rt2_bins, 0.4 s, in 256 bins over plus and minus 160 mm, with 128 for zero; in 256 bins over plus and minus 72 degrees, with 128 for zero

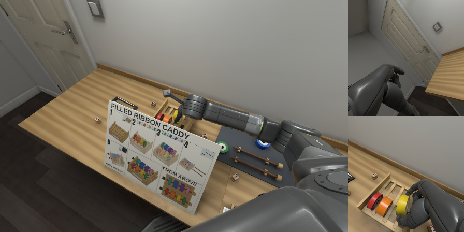R 494 -207 115, 20 30 -93, 75 -66 -5, 33, tips 15 14 124, 15 79 126, 7 45 63, -10 42 56, -22 42 51. L 439 500 335, 57 0 -82, -82 0 -57, 72, tips 15 12 123, 15 -105 124, 6 -44 74, -10 -40 66, -22 -39 60. Base. Head -20 50. Camera 63 -25 669, 60 -22 -77, -34 -94 0

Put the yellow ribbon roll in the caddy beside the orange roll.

0 129 137 115 136 131 120 208 128 128 128 128 128 128 128 128 128 128 128 128 128 128 128 128 128 128 128 128 128 65 128 128 128 128 128 128 128 128 128 128 128 128 128 128 128 128 128 128 128 128
